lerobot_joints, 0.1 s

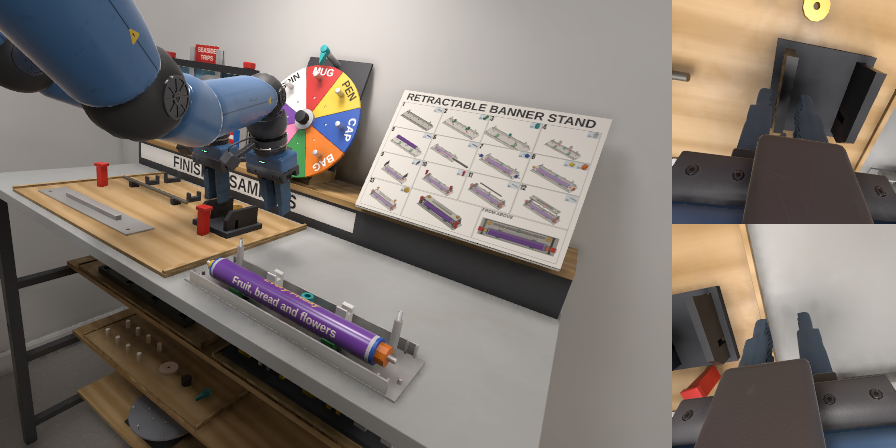R joints -20 43 54 -6 -80 20, 709 -12 1020, 31 0 -95, 0 -100 0, 27. L joints -4 45 47 0 -84 4, 711 169 993, 14 0 -99, 0 -100 0, 26. Torso joints 805. Base. Camera 106 -504 1258, 82 47 -32, 54 -83 15
{"right_j1.pos": -20.0, "right_j2.pos": 43.2, "right_j3.pos": 53.8, "right_j4.pos": -6.2, "right_j5.pos": -80.0, "right_j6.pos": 20.4, "right_grip.pos": 29, "left_j1.pos": -4.4, "left_j2.pos": 45.0, "left_j3.pos": 47.3, "left_j4.pos": -0.5, "left_j5.pos": -84.2, "left_j6.pos": 4.3, "left_grip.pos": 27, "t1.pos": 805.0, "forward.pos": 0.0, "left.pos": 0.0, "turn_left.pos": 0.0}

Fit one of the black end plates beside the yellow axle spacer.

{"right_j1.pos": -20.0, "right_j2.pos": 43.2, "right_j3.pos": 53.9, "right_j4.pos": -6.2, "right_j5.pos": -80.0, "right_j6.pos": 20.4, "right_grip.pos": 29, "left_j1.pos": -4.4, "left_j2.pos": 45.2, "left_j3.pos": 45.6, "left_j4.pos": -0.5, "left_j5.pos": -82.6, "left_j6.pos": 4.4, "left_grip.pos": 22, "t1.pos": 805.1, "forward.pos": 0.1, "left.pos": 0.1, "turn_left.pos": 0.0}
